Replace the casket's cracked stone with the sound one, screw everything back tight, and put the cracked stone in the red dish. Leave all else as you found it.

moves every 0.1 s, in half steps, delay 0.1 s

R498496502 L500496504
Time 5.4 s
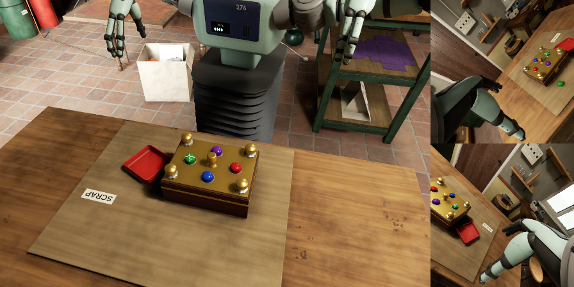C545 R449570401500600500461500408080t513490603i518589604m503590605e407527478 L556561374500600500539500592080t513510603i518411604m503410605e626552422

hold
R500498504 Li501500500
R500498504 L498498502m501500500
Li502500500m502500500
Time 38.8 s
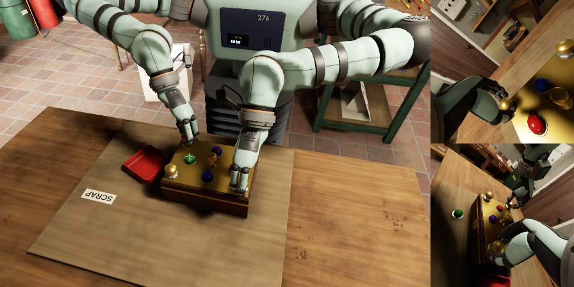C545 R478610368500600501541501409027t512520604i520560605m504559605e412551435 L507610334501600500536500593026t512479604i520441605m505441605e588561374

R502496500498612500500 L502498500502608502500
R500496500500612502500 L502498500502608502500
R500494500500610502500e610442451 L502498500502610502500
R500496500500610502500 L500498500502610500500
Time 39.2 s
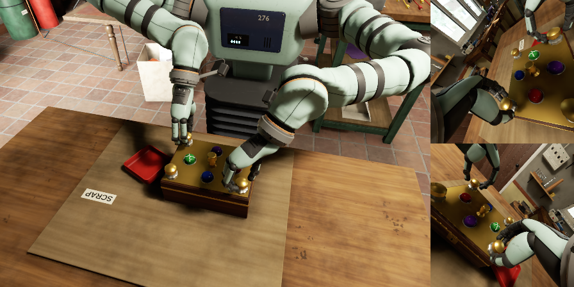C545 R478610368501600501460501408027t512520604i520560605m505559605e426541426 L508610333501600500593499537026t512480604i520441605m505441605e595571374

R500496502500612502500 L498498502500610500500t501501501m500499500
R500494502500590502500 L498498504500590502500
R500494504500546502500 L499496506500546502500
L497496506498512500500
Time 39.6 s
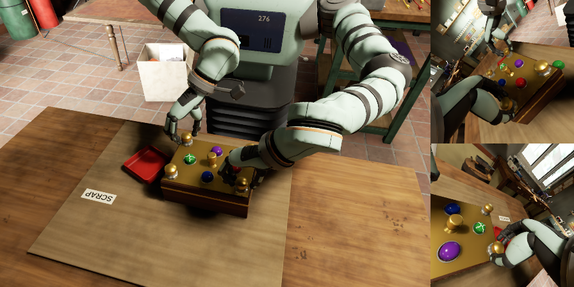C545 R478610367501600500408501462027t512520604i520560605m505559605e449531420 L508610333500600501592500462027t512481604i520441605m505440605e579576373

hold
hold
Rt501505500i500494500m500495500 Lt500494500i500505500m500505500
hold
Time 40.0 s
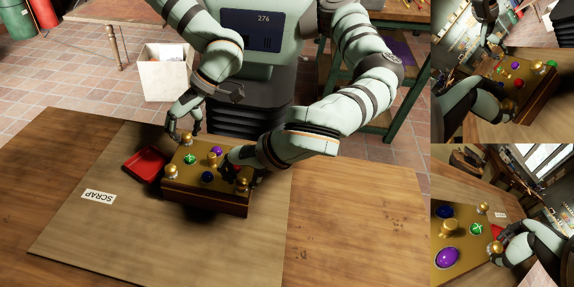C545 R478610368500600500406500467027t512520604i520560605m505559605e451531419 L507610333499600500590500457028t513481605i520441605m505440605e577576373

Ri500494500m500495500 L502498502500498498500t500494500i500505500
R500498502500498500500t500502499i500499499m500499499 Lt500499500i500501500m500499500
Rt501508498i499496499m500497498 L500496504t500493498i499503499m500503499
R500498502500496500500t501514496i499494498m500494497 L500496502500496500500t501488496i499506498m500506498
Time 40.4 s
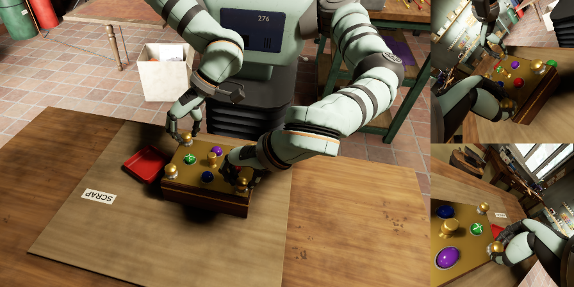C545 R478610367500600500406500466020t512522605i520555606m505555606e451531419 L508610333500600500591500458021t513477605i521445606m505443605e577576373

R500496502500484500500t502516495i499492498m500493497 L500496502500482500500t501486496m500507498
R500496502500466500500m500493498 L500496504500464500500t501490497m500505498
R498498502500432500500i499492498 L500496504498434500500
R498498502500404500500 L500496502498406500500t501490497m499505498
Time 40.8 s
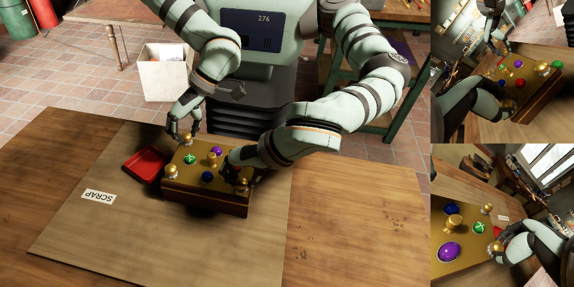C545 R478610367500600500411500454018t513524604i520555605m505555605e448531420 L508610333501600500596499471018t513475604i521446605m506444605e582576373

R500498502500394500500t501515496 L500498502500392500500t501488497m499506498e563462508
R500498502500390498500 L500498502500390502500t501487496i498507498m499508497
R500498502500390498500 L500496502500390502500t501486495
R498498502500390500500 L500496502500390502500t501486496
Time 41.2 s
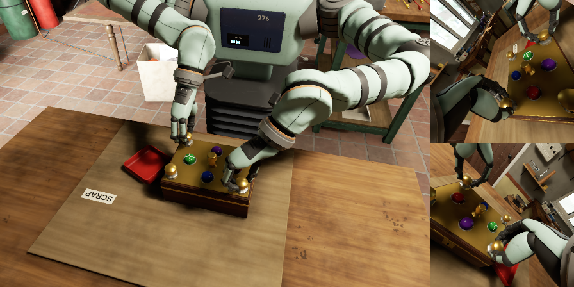C545 R478610368500600501468501405017t513525604i520555605m505555605e425541427 L507610333501600500589499545018t513475604i521446605m505444605e595569374

R500498502502390500500 L502496502498390502500
R500498502502390498500 L502496502498390500500
R500498502500392498500 L502496500500392500500
R500498502500394498500 L502496500500392500500
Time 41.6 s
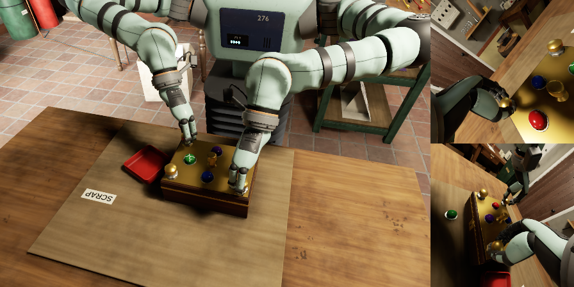C545 R478610367499600501549502413017t514525604i520555606m505555605e412552435 L507610334500600500528500596017t514474604i520445605m505444605e586558374

R502498502502394498500t499513496i498490497m500492497 L504498502498392500500t499492497i499505498m500505498
R504498502502392498500 L504498502498390500500t499491497i499506498
R504498504502390498500 L504496502500390500500t499489496m500505498
R504498504502394500500 L504496504500396500500t499486496i499507499
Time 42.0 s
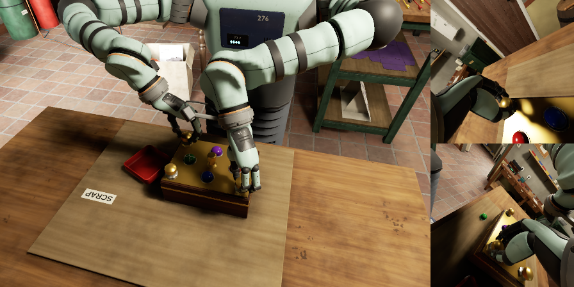C545 R477610367499600500597501475017t514526604i521556606m505555605e413565430 L507610333500600500448500586018t514476604i520446605m505445604e565551378

R504498504502430500500 L503496506498432500500t499485495m500506498
R505498506500472500500 Li499506498
L503496506500496500500
hold
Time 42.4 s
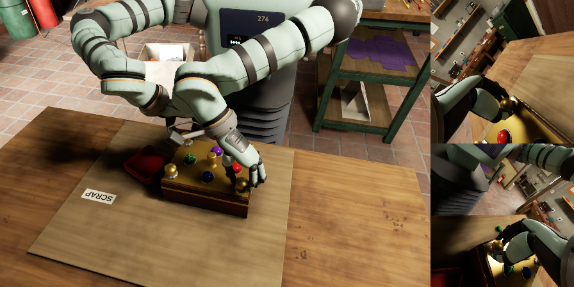C545 R478610367501600499596500527017t513526604i520556605m505555605e421569422 L507610333500600499413501549017t513475604i521446605m505445604e550551383

hold
R502496504500500500500 L502496504500500500500
hold
hold
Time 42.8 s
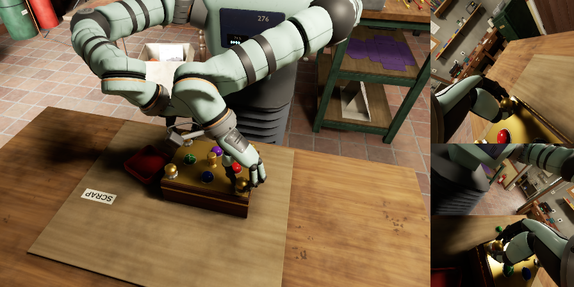C545 R478610367501600499596500527017t513526604i520556605m505555605e421569422 L507610333501600500413501549017t513475604i521446605m505444605e549552383

hold
R502496504500500500500 L502496504500500500500
hold
hold
hold
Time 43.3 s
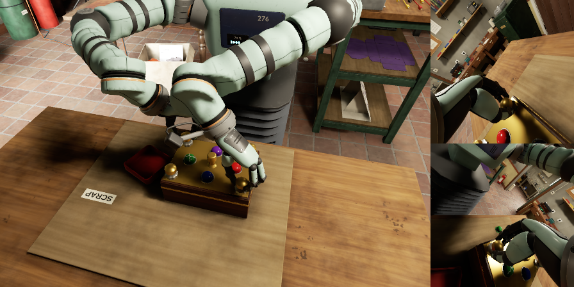C545 R478610367501600499596500527017t513525604i520556605m505555605e420569422 L507610333501600499412502548017t513475604i521446605m505444605e549552383

hold
L502496504500500500500
hold
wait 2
R502498504500504502500t500508498i499494499m500495499 L505496506500506502500t500492498i499504499m500504499
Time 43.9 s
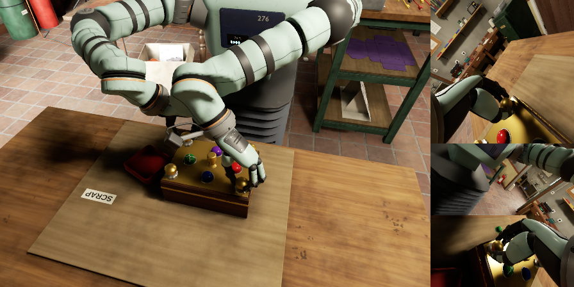C545 R478610367501600499596500527017t513525604i520555605m505555605e421569422 L507610333502600499413502548017t513475604i521446605m505444605e549552383

R502498504502510502500t500501500i500499500m500499500 L505496506500512504500t500499500i500501500m500501500
R502498504502520500500t500499500i500501500m500501500 L505496506500520502500t500501500i500499500m500499500
R502498504500534500500t500499500i500502500m500502500 L505496506500534500500t499501500i500499500m500498500
R500498504500564502500t501499500i500502500m500502500 L502498504502564500500t499501500i500498500m500497500
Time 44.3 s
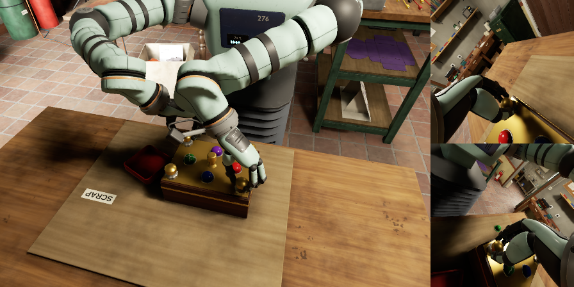C545 R478610367500600500598500518020t512524604i521556606m505556606e419569423 L507610333500600499417501556020t514477604i521445605m505444605e552551382

R500498504500594502500t501498500i500503500m500503500 L502498504502592500500t499501500
R502498504500606500500i500503500e463454550 L504498504500606502500i500499500
R502496502498608498500m500502499 L504496504500610502500
R504496502498608500500 L504496502500608502500m500501500
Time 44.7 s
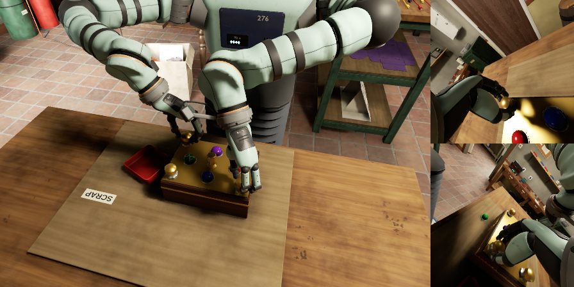C545 R477610368499600501590501457025t513522604i521559606m506559606e411563432 L507610334501600500466500594023t513478604i521442605m505441605e570551377

R504496504500606500500t500499500m500500499 L504498500500606502500i499500499
R502496502498606498500t500498500i500499500m500499500 L504500500502606500500
R502496500498608500500 L502500502502608500500
R502496500498610500500m500500501 L502498502502610502500
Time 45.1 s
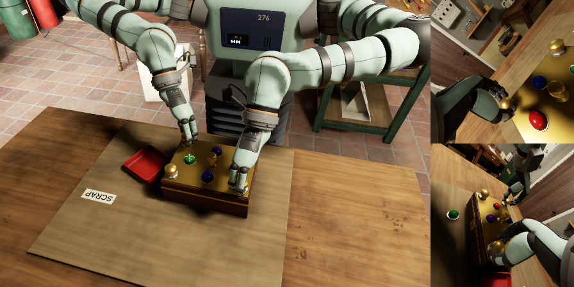C545 R478610368500600501532501405027t513521604i521560606m506560605e413549435 L507610334501600500545500589024t513478604i520442604m505441605e590561374

R502496500498612500500 L502498500502610502500
R500496500500612502500 L502498500502608502500i501500501
R500494502500610502500 L500498500500610502500
R500496502500610502500 L500498502500610502500t500501500
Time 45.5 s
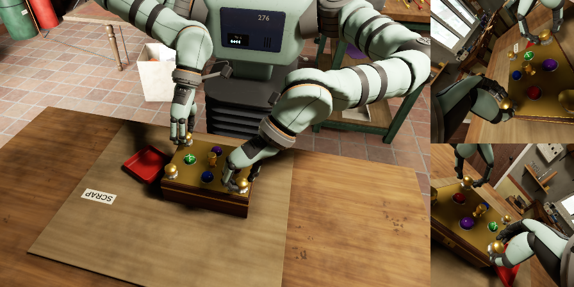C545 R478610367501600500451501413027t513519604i520559606m506560606e429539425 L508610333501600500596499527023t513478604i520442604m505442605e593571374

R500496502500606502500 L498498504500606500500
R502494504500570502500 L496498504500568500500t500502500i499500500m500499500
R502494504500526502500 L499496506498526500500t500501500
Lt500501500i499499500
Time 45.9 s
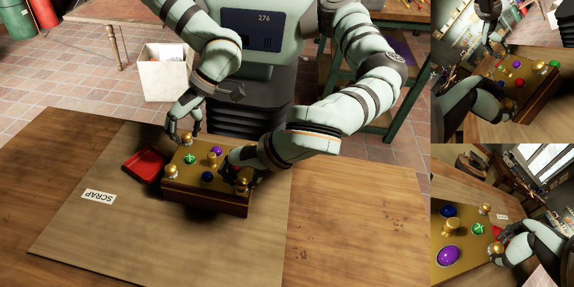C545 R478610367500600500406500465028t513519604i520559606m506560606e450531419 L508610333500600501591501459024t513479604i521442605m505442605e578576373

L500496504t500501500
Li500499500
Lt500501500
hold
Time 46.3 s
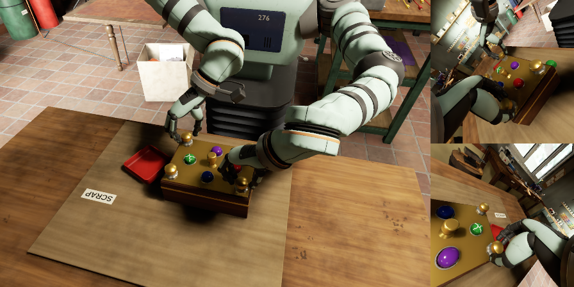C545 R478610367500600500406500467028t513519604i520559606m506560606e451531419 L508610333500600500590500456026t513480604i520441605m505441605e577576373

hold
Rt500505500i500493500m500494500 Lt500496500i500505500m500504500
R498498504 L500496504500498500500
Rt500505500m500494500 Lt500496500i500505500m500504500
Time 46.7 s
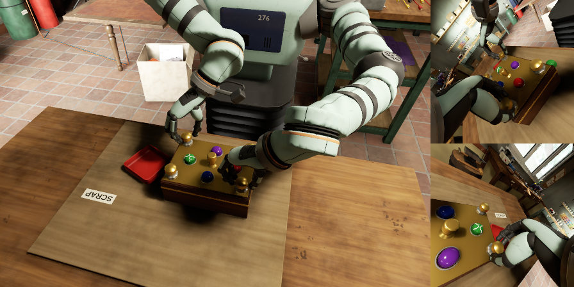C545 R478610367500600500406500467023t513521604i521557606m506557606e451531419 L508610333500600500590500457024t513479604i520443605m505442605e577575373

R500498502500498500500t500501500i499497499m500499499 Lt500496500i500503500
Rt501507498i499495498m500497498 L500496504500498500500t500496499i499502499m500502499
R500498502500496500500t501513496i498492497m500494497 L500496504500496500500t501490497i499505498m500505498
R500496502500484500500t501516495i498491497m499493497 L500498504500484500500t502484495i499507498m500507497
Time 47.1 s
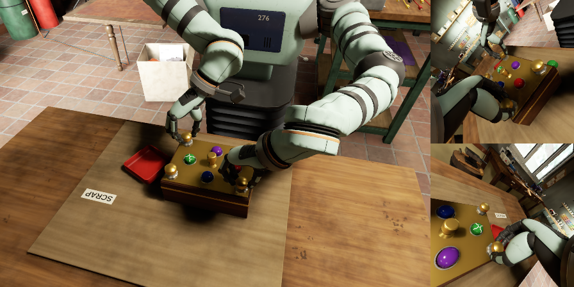C545 R478610367500600500406500466019t513523604i520554605m506555605e451531419 L507610333500600500591500458020t513477604i520445605m505444605e578575373

R500496504500466500500 L500498502500466500500
R500498504502434500500i499491498m499493498 L500496502500434500500i499507498m500507497
R498498504502404498500m500493498 L500496504500404500500
R498498504500392498500i499490497 L500496504500392500500i498508498
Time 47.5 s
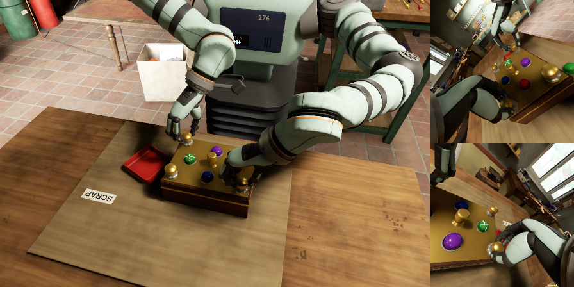C545 R478610367500600501426500433017t513524604i520554606m505554605e443533421 L508610333501600500600499495017t513475604i521446605m505445605e586576373

R498498504500390498500 L500496504498390500500e537444506
R498498504500390498500 L500496504498390500500
R498498504500390498500 L500498504500390502500
R498498504500390500500 L500498504500390502500
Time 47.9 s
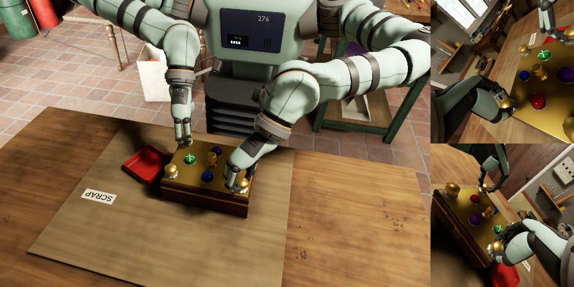C545 R478610367500600501499501400017t513524604i521554606m505554605e420545430 L507610333501600500571499570017t512475604i520446605m505444605e595565374

R498498504500390498500 L502496502498390500500
R498498502500392498500 L502496502498392498500
R498498502500394498500 L502496504500392498500
R500498502502394498500 L502496502500392498500
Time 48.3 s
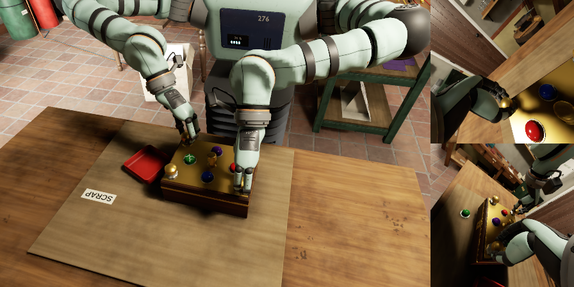C545 R478610367499600500572501431017t513525604i521554606m505554605e411556435 L507610333499600500497499600017t513475604i520445606m505444604e582555375

R500498502502392498500 L502498502500392496500
R500498502502390498500 L502498502500390496500
R502498502502394500500e562526438 L502496504498394498500
R502498502500430500500 L500496504498432500500
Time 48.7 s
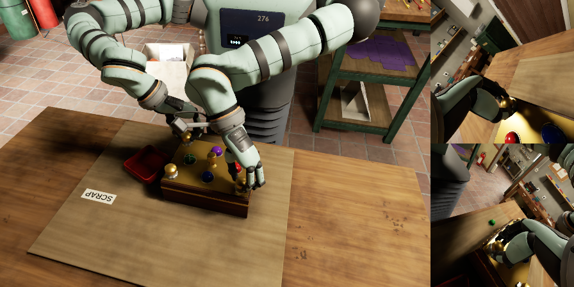C545 R478610367500600500600500505017t513525604i521555606m505555605e415567427 L507610333500600501425500566017t514475604i520445605m505445604e559550380

R502498504500472500500 L500496504498476500500
hold
hold
R500498504500504500500t500511497i498492498m500494498 L502496504500504500500t500489497i499507498m500505499
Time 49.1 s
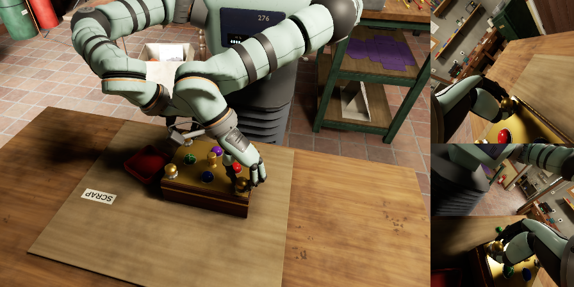C545 R478610367500600500596500527017t513525604i521554605m505555605e421568422 L507610333500600500413500549017t513475604i520445606m505445604e550551383

R500498502500510500500t500504499i499497499m500498499 L502496504500510500500t500496499i500503499m500502500
R500498502500520502500t500499500i500501500m500501500 L502496504500520500500t500501500i500499500m500499500
R500498502500534502500i500501500m500501500 L502498504500534500500t500501500i500499500
R502498502500564500500t501498500i500502500m500501500 L502498504502564500500t499502500i499498500m500498500
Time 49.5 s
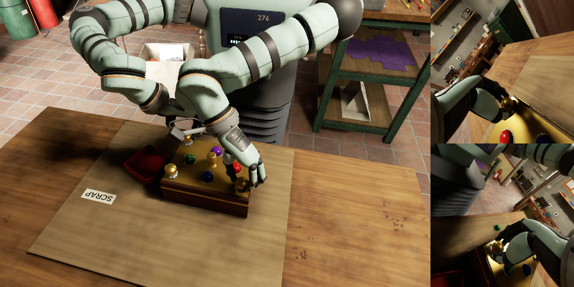C545 R478610367500600500599500516020t512523604i521555606m505556605e419568423 L507610333500600500419501559020t514477604i521444606m505444605e552550382

R500498502500594500500t501498500i500502500m500502500e457468548 L502498502502594500500t499502500i500498500m500498500
R500498504500608500500t501497500i500503500m500503500 L502498502500606502500m500498500
R502496504500610500500t500498500 L502496504500608502500i500499500
R504494502498608498500t500499500i500501499 L504496504500608502500t500501500
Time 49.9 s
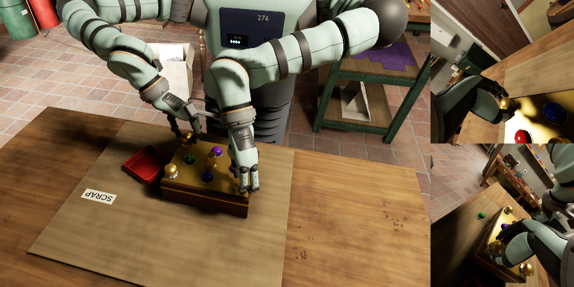C545 R477610368499600501586502448025t513521604i521559606m505559606e411561432 L507610334501600500476500597024t513479604i520442606m505442605e570551377

R504494502498606498500 L504498502500606502500
R504496502500608500500i500501500 L504498500502606500500m500500499
R502496502500608500500t500499500 L502498500502608500500
R502496500498610500500i499500500 L502498500502610502500
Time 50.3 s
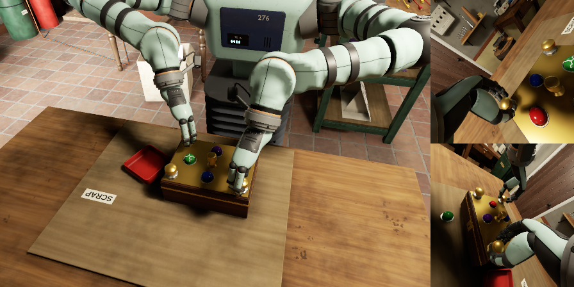C545 R478610368500600502522502402027t513520604i521560605m505560606e414548435 L507610334502600500554499584025t513479604i520441606m505441604e590560374

R502496500498612502500 L502498500502610502500
R502496500498612502500 L502498500502608502500i500499500m500501501
R500496502500610502500 L502500500502608502500t500501500
R500496502500610502500 L500498502500610502500m500500501
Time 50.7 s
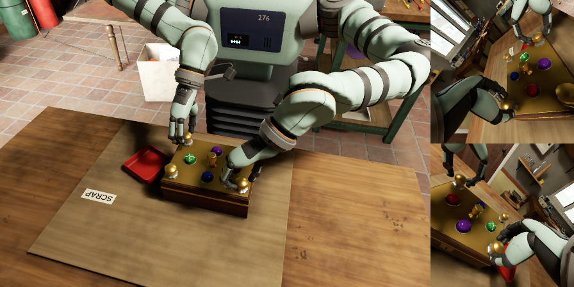C545 R478610367501600500442501418027t513520604i520559605m505560606e430537425 L508610333501600500598499518025t513479604i520441606m505441604e593571374

R500496502500606502500 L498498504500606502500t500502500
R500496504500570502500 L496498504500570502500
R500496504500526502500 L497496506498526500500
L499496506498504498500
